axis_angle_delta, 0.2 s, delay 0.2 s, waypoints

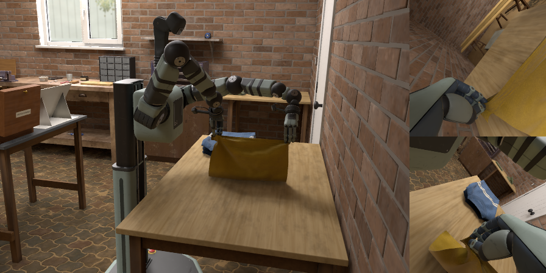R 302 -7 1014, 1 0 -100, 0 100 0, 0, tips 15 40 101, 18 49 105, 3 44 104, -11 42 102. L 620 -13 1016, 1 -5 -100, 2 100 -5, 0, tips 12 -41 101, 19 -48 106, 3 -45 105, -10 -40 102. Base. Camera 596 -1590 1438, -20 94 -26, 98 21 2

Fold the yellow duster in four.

right position: 0.1 -2.2 -2.2; rotation: -0.96 -0.11 -0.25 0.2; thumb: 0.2 2.2 -1.2; index: -0.2 -1.9 -0.9; middle: 0.1 -0.6 -0.3; ring: 0.0 0.1 0.0
left position: 0.1 -2.1 -2.2; rotation: 0.54 0.73 0.42 0.7; gripper: 0.1; thumb: 0.4 -2.1 -1.2; index: -0.3 2.0 -0.9; middle: 0.1 0.8 -0.4; ring: 0.0 -0.1 0.0
base: 0.0 0.0 0.0
